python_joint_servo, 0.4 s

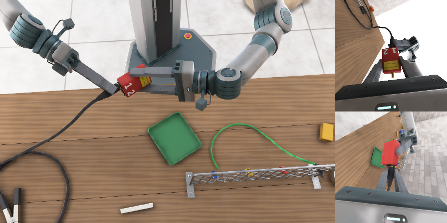R joints 94 134 -88 138 122 -36 -113, 350 -489 212, 82 36 -43, 47 -1 88, 23. L joints 67 -17 -69 69 128 -63 13, 364 -409 196, -70 -69 -16, -23 1 97, 60. Torso joints 598. Camera 742 -583 922, -31 23 -92, 61 79 -1
right.servo_j([1.638, 2.334, -1.540, 2.408, 2.134, -0.628, -1.972])
right.gripper.move(0.023)
left.servo_j([1.161, -0.292, -1.201, 1.208, 2.239, -1.099, 0.231])
left.gripper.move(0.060)
torso.move(0.598)

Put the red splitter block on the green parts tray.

right.servo_j([1.878, 2.428, -1.745, 2.413, 2.168, -0.573, -2.212])
right.gripper.move(0.013)
left.servo_j([1.066, -0.300, -1.172, 1.177, 2.319, -1.111, 0.289])
left.gripper.move(0.050)
